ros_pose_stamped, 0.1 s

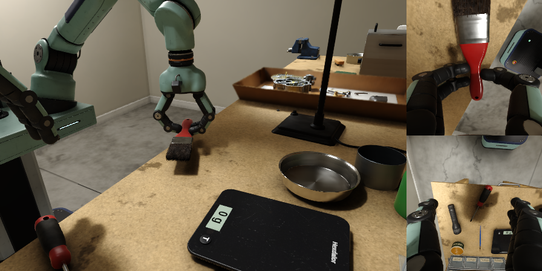R 675 -308 181, 0 0 -100, 0 100 0, 152, tips 0 -92 177, 15 90 178, -15 90 178. L 692 134 39, 2 1 -100, -89 -45 -2, 18, tips 0 23 158, 15 -17 159, -15 -19 160. Camera 1066 -420 337, -46 78 -42, 87 50 -2
right_pose: {position: {x: 0.6748, y: -0.3078, z: 0.1814}, orientation: {x: 0.000, y: -1.000, z: 0.000, w: 0.000}}
right_gripper: {position: 0.1523}
right_thumb: {thumb_x: 0.0000, thumb_y: -0.0918, thumb_z: 0.1767}
right_index: {index_x: 0.0152, index_y: 0.0901, index_z: 0.1782}
right_middle: {middle_x: -0.0152, middle_y: 0.0901, middle_z: 0.1782}
left_pose: {position: {x: 0.6915, y: 0.1340, z: 0.0392}, orientation: {x: -0.850, y: 0.526, z: -0.006, w: 0.010}}
left_gripper: {position: 0.0181}
left_thumb: {thumb_x: 0.0000, thumb_y: 0.0228, thumb_z: 0.1578}
left_index: {index_x: 0.0152, index_y: -0.0168, index_z: 0.1594}
left_middle: {middle_x: -0.0152, middle_y: -0.0188, middle_z: 0.1596}

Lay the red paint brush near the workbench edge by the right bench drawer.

left_pose: {position: {x: 0.6942, y: 0.0913, z: 0.0591}, orientation: {x: -0.819, y: 0.573, z: -0.006, w: 0.010}}
left_gripper: {position: 0.0033}
left_thumb: {thumb_x: 0.0000, thumb_y: 0.0119, thumb_z: 0.1524}
left_index: {index_x: 0.0152, index_y: -0.0086, index_z: 0.1551}
left_middle: {middle_x: -0.0152, middle_y: -0.0085, middle_z: 0.1550}
